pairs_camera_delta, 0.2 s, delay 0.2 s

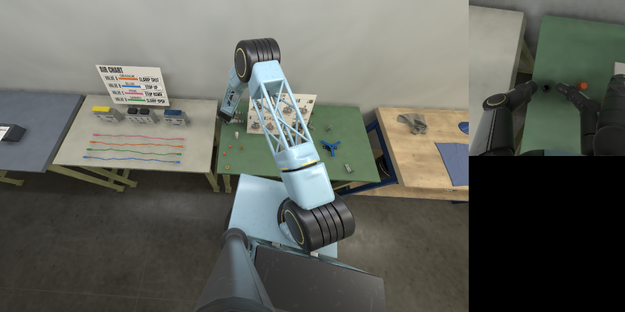R -57 -289 1234, -4 -14 99, 100 -3 4, 34, tips 0 -30 176, 30 120 161, 0 27 178, -30 120 161. Camera 1071, 0 -38 -92

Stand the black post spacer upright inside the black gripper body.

position x=+0 y=+4 z=+10 grip=-1 thumb thumb_x=+0 thumb_y=+0 thumb_z=+0 index index_x=+0 index_y=+4 index_z=-4 middle middle_x=+0 middle_y=+0 middle_z=+0 ring ring_x=+0 ring_y=+4 ring_z=-4
